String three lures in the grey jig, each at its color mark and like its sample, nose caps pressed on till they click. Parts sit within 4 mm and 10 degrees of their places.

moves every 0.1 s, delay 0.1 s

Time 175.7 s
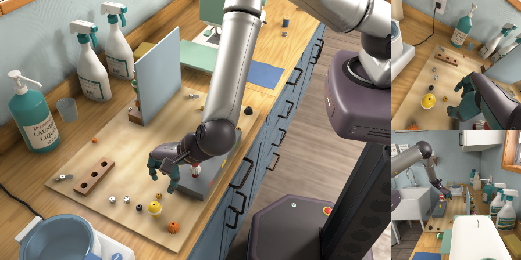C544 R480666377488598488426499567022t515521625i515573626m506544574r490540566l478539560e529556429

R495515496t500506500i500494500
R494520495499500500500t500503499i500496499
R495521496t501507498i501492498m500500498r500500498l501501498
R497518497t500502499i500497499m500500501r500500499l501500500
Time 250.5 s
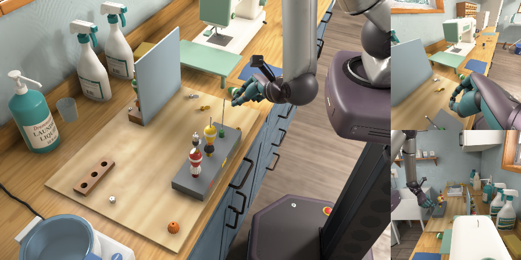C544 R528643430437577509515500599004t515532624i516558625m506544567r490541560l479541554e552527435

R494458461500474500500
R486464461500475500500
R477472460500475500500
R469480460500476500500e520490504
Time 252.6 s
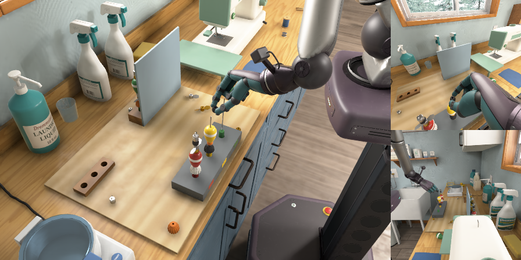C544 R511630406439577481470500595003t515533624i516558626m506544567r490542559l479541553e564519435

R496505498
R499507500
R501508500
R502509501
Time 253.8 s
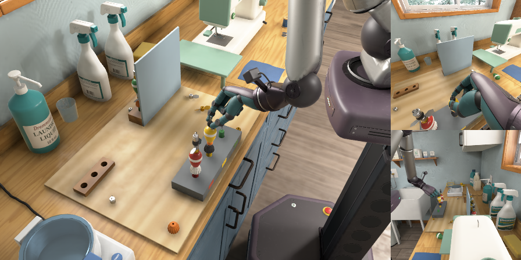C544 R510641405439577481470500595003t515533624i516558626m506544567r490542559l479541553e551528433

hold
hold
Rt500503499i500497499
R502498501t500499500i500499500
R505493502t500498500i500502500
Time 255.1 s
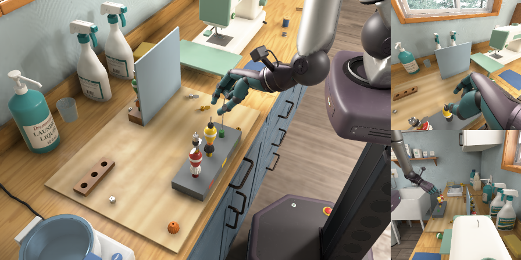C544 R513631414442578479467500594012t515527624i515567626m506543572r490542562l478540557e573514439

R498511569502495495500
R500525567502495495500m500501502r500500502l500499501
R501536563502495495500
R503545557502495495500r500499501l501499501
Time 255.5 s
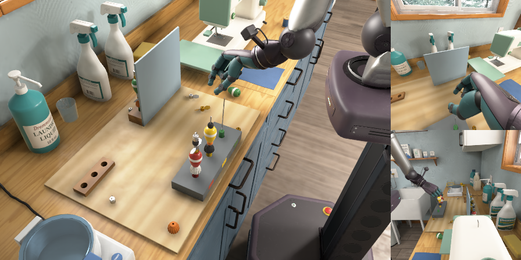C544 R512634434447582478461500592012t515527624i515566625m506544574r490541565l478540559e577515449

R504550553502496496500r500499501
R504553549502496496500
R503554546502496497500e473549560
R502553541502496497500
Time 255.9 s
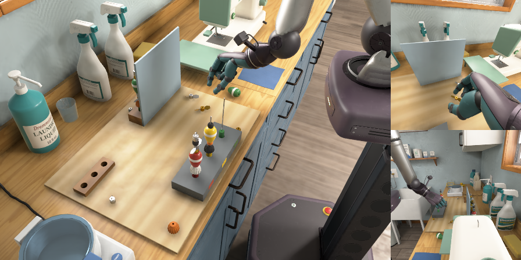C544 R512649450452585477457501590012t515527624i515566625m506544574r490541566l479539559e567527466

R501551535502496497500
R499542524
R497532514
R497519506
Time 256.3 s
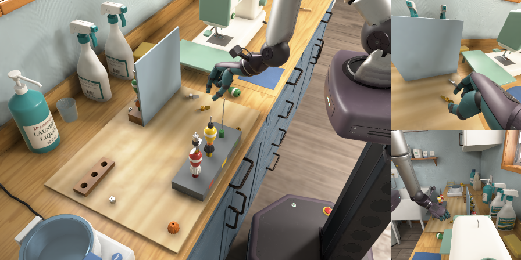C544 R512664461456586476454500589012t515527624i515566625m506544574r490541566l479539559e561540478

hold
hold
hold
hold
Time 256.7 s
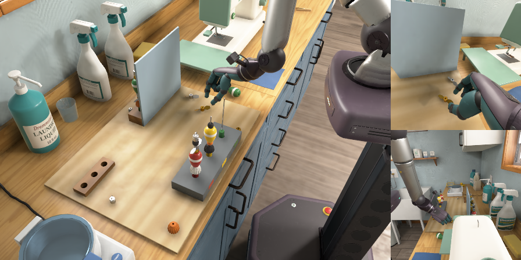C544 R512668461456587477454500589012t515527624i515566625m506544574r490541566l479539559e560542479

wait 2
R497503499t500503499i500497499m500500499
R494506497t500506499i500494499m500500497r500500498l500500498
R489512495t500502500i500498500m499500500r500499500l501500500
R486516494t500503499i500497499m500500499r500500498l500500499
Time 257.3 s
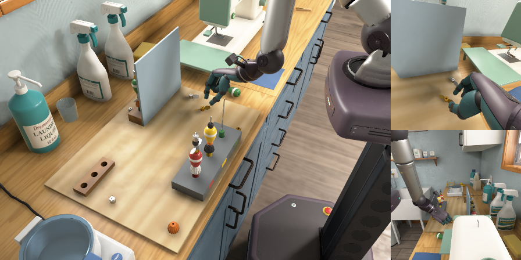C544 R509670461456587477454500589007t515531624i515562625m506544573r490540565l479539559e558544479

R487517494t500498501i500502501m500500502r500500501l500500501
R490515495
R495510497r500500502
hold
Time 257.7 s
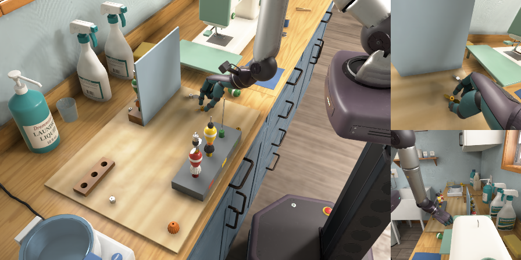C544 R506674459456587477454500589009t515529625i516564626m506544574r490540566l478539559e553550479

hold
hold
hold
Rt500506500i500494500
hold
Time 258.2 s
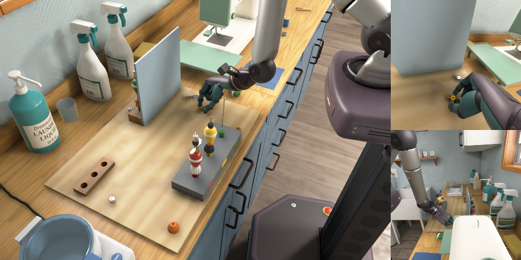C544 R506674459456587477454500589006t515532625i515561626m506544574r490540566l478539559e553550479

Rt500506500i501493500
Rt500506500i501493500
Rt500504499i501495499
Rt500507497i501493497m500500497r500500497l501500498
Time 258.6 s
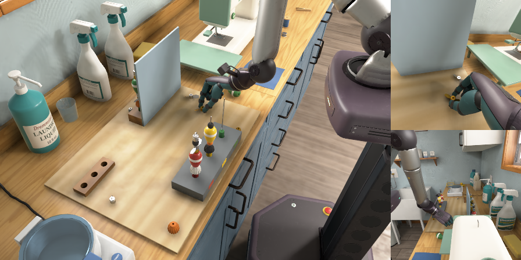C544 R506674459456587477454500589002t515534625i516558627m506544574r490540566l478539559e553550479

R500499499t500506497i501495497
R500493498500499500500t500505498m500500497r500500497l501500497
R500486495500498500500m500500497r500500497
R499474486500494500500m500500497r500501498l500501498
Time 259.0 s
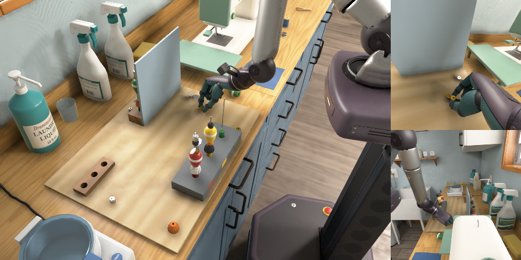C544 R506672458456587476453500588001t515534624i516558625m506544570r490540562l479539556e553549478

R498465474500489500500t501505499i500496499r500501498
R496459461500483500500
R496457452500478500500
R496455448500476500500
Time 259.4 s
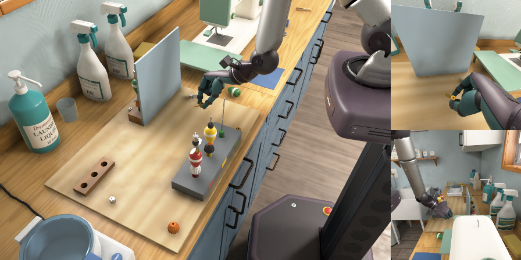C544 R505662449460587470441500581001t515535624i516558626m506544569r490541561l479540555e558537472

R497453448500475500500
R498449451500475500500
R500447453500474500500
R503446454500474500500
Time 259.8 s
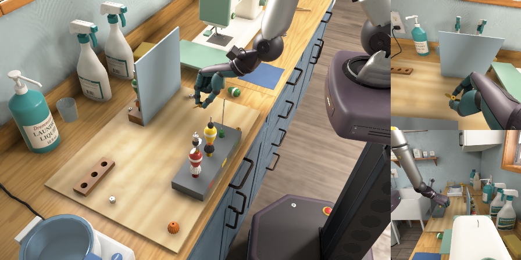C544 R504648433469587461422500563001t515535624i516558626m506544569r490541561l479540555e568524462

R507447454499474500500i501494498m500500499l500500499
R511452454499475500500t500506498i501493498r500501499
R513459455500478500500m500500498
R511473462500483500500i501494498r500501499
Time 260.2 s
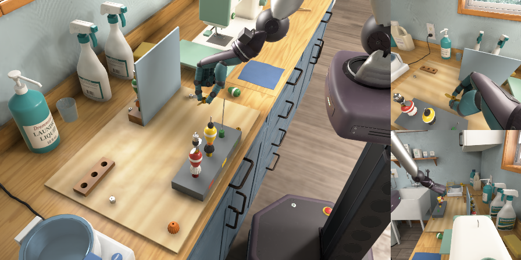C544 R507631417481587454408500538001t515534624i516558626m506544567r490542560l478540554e584514454

R507486470500489500500r500500499
R503495481
R501499490499497500500t501504499i501496499
Rm500500501
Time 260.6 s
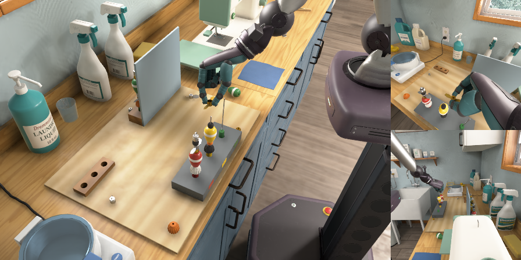C544 R508629411485587453405500531002t515534624i516558626m506544567r490542559l478540554e586512452

R501499499t501505499r500500501
hold
hold
hold
R502501495
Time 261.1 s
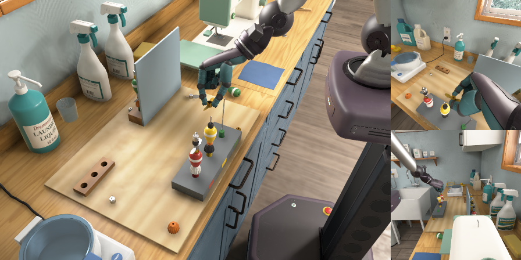C544 R508629411485587452405501531001t516535624i516558626m507544568r490542560l478540554e586513452

R503502490500499500500
R504504485
R504504483500498500500
R504505487
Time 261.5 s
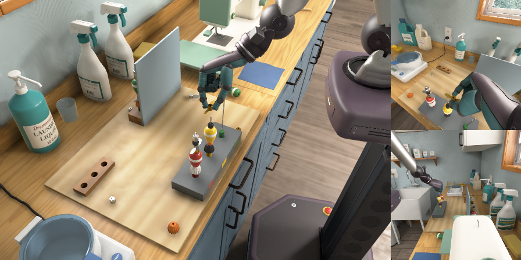C544 R509630407485587452405501530001t516535624i516558626m507544568r490542560l478540554e584513450

R503506493
R502507497
R501508500
R501510500
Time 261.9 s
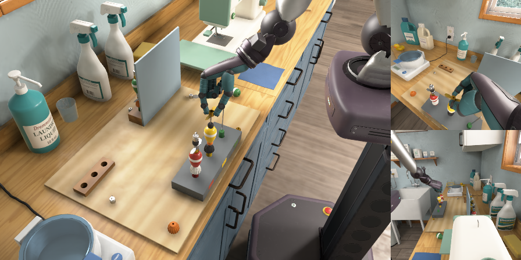C544 R509632405486587452404501529001t516535624i516558626m507544568r490542560l478540554e581514450

R501512500
R501514500
R502515501e480511511
R502511500e485509509
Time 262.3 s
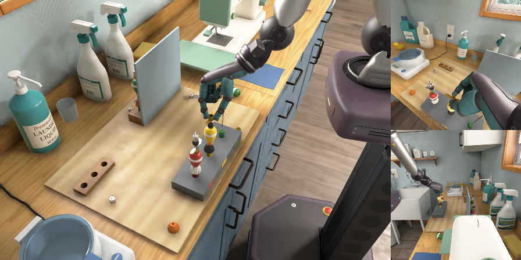C544 R509637405486586452404501529001t516535624i516558626m507544568r490542560l478540554e576516452

hold
hold
hold
hold
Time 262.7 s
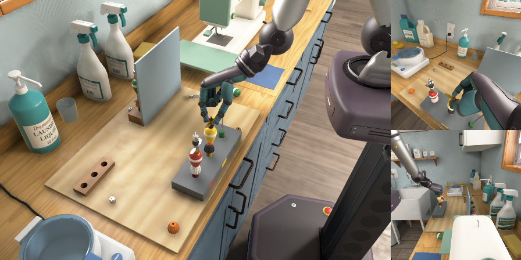C544 R509638405486587452404501529001t516535624i516558626m507544568r490542560l478540554e574518454

R501499501t501503499i500496499
R501498502t500501500i500499500
R501492503501500500500t500499500i500501500
R502485505503499500500t500497500i500503500
R501471508507497499500t500495500i500505500
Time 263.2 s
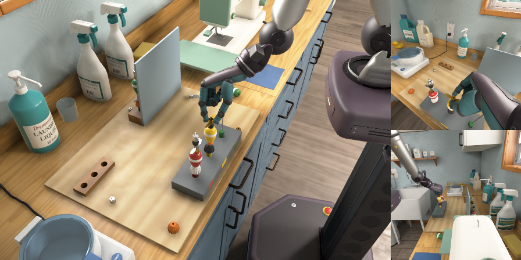C544 R509636406486587453404501529004t516533625i516560626m507544568r490542560l478540554e576516453

R501460510512494498500
R500457509515493498500i499503500m500500502r500500502l500500502
R500461507516493498500
R499465506515493498500t499500500m500500502r500500502
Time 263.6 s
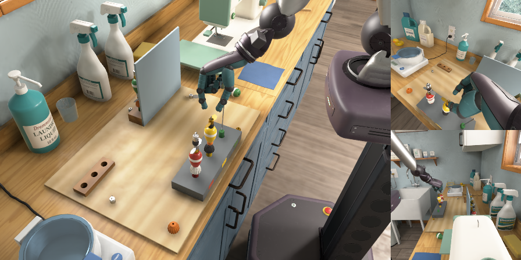C544 R509625409490593464403499523010t516529625i515564626m507544569r490542562l478540556e592508440

R494464512516492498500m500500502r500500502l500500502
R487461521517491499500m500500502
R479462535517490500500m500500502r500500502l500500502
R471467547515491501500m500500502
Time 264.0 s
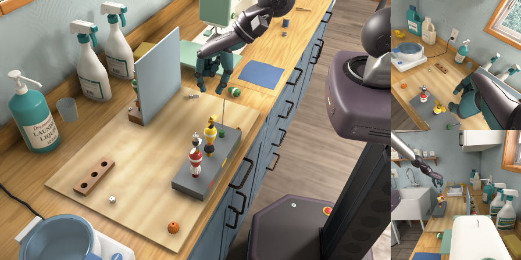C544 R506615414494598480401497514010t515529625i515565626m507544571r490542564l478540558e601506430

R465476556511492501500m500500502r500499501
R461483560507492502500r500499501
R459489562504493502500m499500502l501499501
R458493563502494502500r500499501
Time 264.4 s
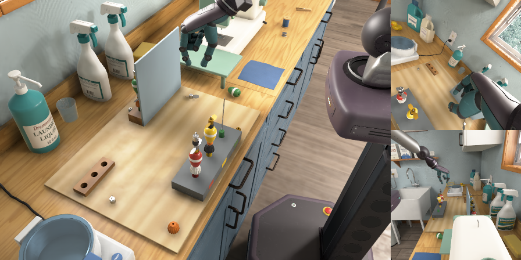C544 R496609429494599489400495506010t515529625i515565626m507544573r490541565l478540559e597507436

R459496564501494502500m500500501
R459499564500494502500
R460501565500494503500
R462504565500493503500
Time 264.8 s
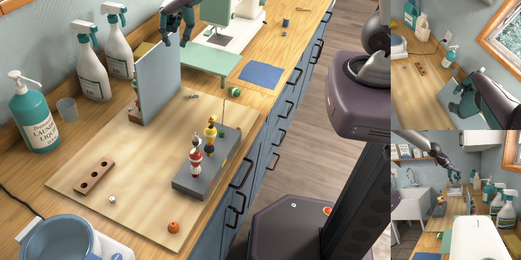C544 R482608450493599489400493499010t515529625i515565626m506544574r490540566l479539559e587512450

R464508566501492502500
R468512567502490502500
R473519566504488502500
R479526565505485501500
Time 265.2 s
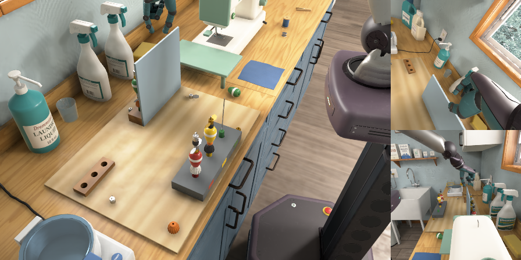C544 R472610468493599490401492490010t515529625i515565626m506544574r490540566l479539559e578521466

R489535561507482501500
R498543555508479501500
R505550548508478501500
R508556542506477500500
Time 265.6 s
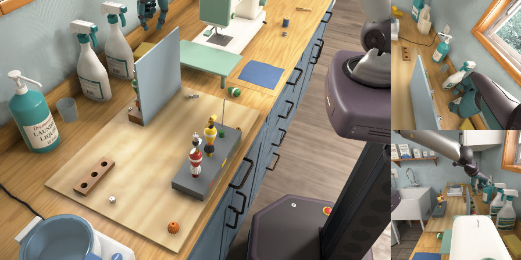C544 R468621486493600495405492471010t515529625i515565626m506544574r490540566l479539559e573534481

R506560535502477498500
R502563529498477495500
R497564522494479492500
R492563516491481490500
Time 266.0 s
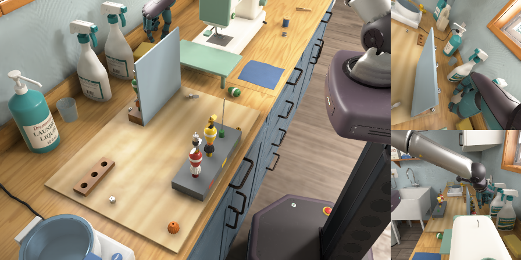C544 R469639497497600496414495449010t515529625i515565626m506544574r490540566l479539559e567553493

R491560510490484489500
R492557507490486488500
R495548503492489490500
R498538500495493493500
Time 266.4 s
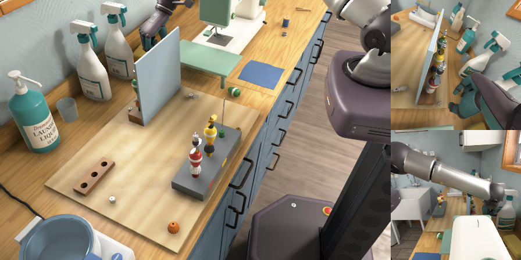C544 R466657501510599486424498435010t515529625i515565626m506544574r490540566l479539559e553578493

R501524499
R502513498
hold
hold
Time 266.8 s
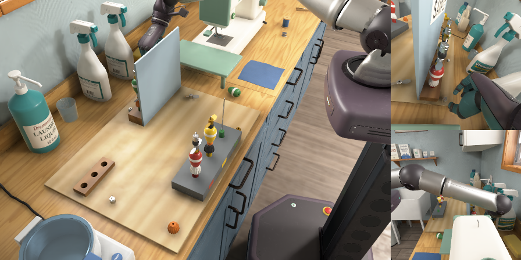C544 R467665501515598484427500432010t515529625i515565626m506544574r490540566l479539559e549586491

hold
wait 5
R500498498
hold
hold
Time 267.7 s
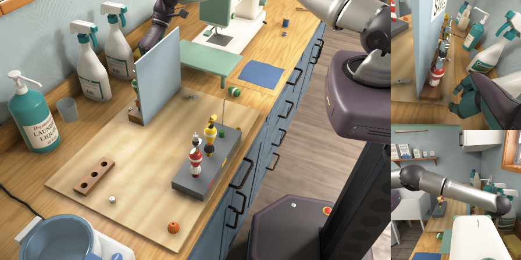C544 R466666500515598484427500432010t515529625i515565626m506544574r490540566l479539559e549586491

R501499499
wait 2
R503503497
R505507494
R506514492
R507519491500500500500
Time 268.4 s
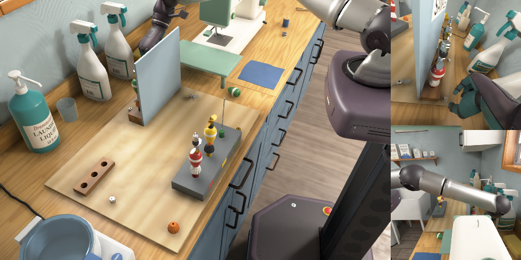C544 R467667500515597484427500432010t515529625i515565626m506544574r490540566l479539559e550585492

R506520492
R505518494
R504512496
hold
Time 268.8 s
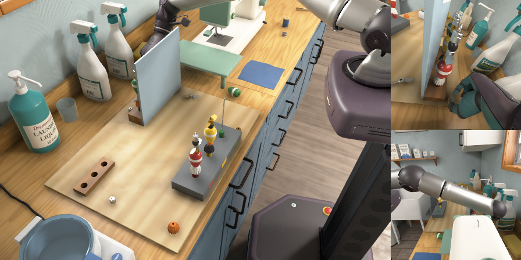C544 R468673497515597483427500432010t515529625i515565626m506544574r490540566l479539559e550587492

hold
R501500499
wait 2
Rt500506500i500493500
hold
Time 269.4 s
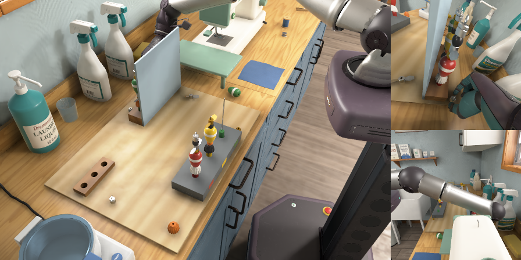C544 R469674497515597484427500432010t515529625i515564626m506544574r490540566l479539559e550587492

Rt500506500i501492500
Rt500501500i501493500
Rt501505498i501493497m500500499r500500499
Rt501507498i501492497m500500497r500500497l500500498
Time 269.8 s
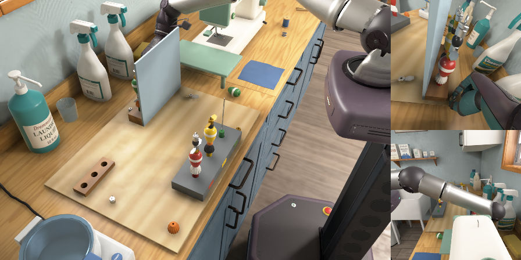C544 R469674497515597484427500432003t515532625i516558627m506544574r490540566l479539559e550587492

R501496499t501509497i501495497
R501489499500501500500t501507498m500500497r500500497l501500497
R499476500500504501500m500500497r500500497
R498460500499509502500i501493498m500500497l500500498
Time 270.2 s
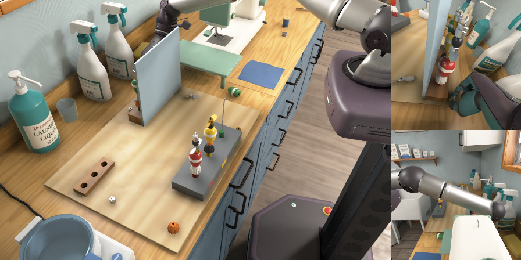C544 R468672497515597483426500432002t515534624i516558626m507544570r490540562l479539556e551585493

R496447501498515503500
R495440501498520503500m500500497r500501498l500501498
R497435500498523504500
R500431497498523504500
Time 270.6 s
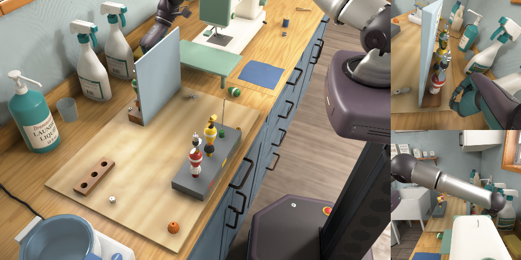C544 R467658498510598480417497444002t515533624i516558626m507544568r491540560l479540554e558570494

R506428492498521504500i501494498r499501499l500501499
R513427488499518503500
R518428485499514502500
R523429482500511500500
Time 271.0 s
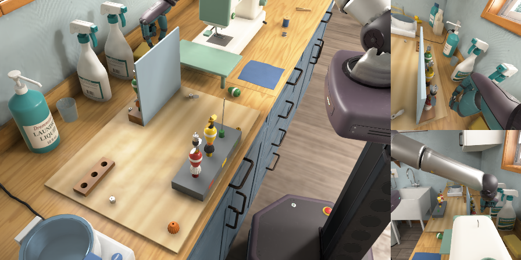C544 R469633495501597477407492465002t515533624i516558626m507544567r490541559l478541553e569550492

R527432479500509500500
R530435474500508500500
R534442467499510500500
R537452458499513500500
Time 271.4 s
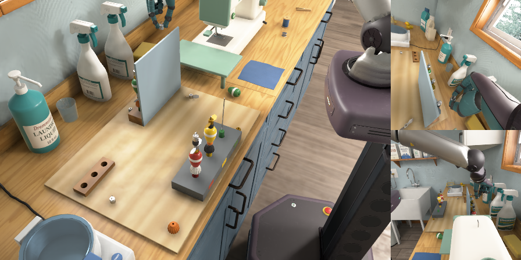C544 R475616489498597477404492473002t515533624i516558626m507544567r490541559l478541553e580532483

R539466449499517500500
R540481441499521501500
R539496437499523501500
R537509435500524501500
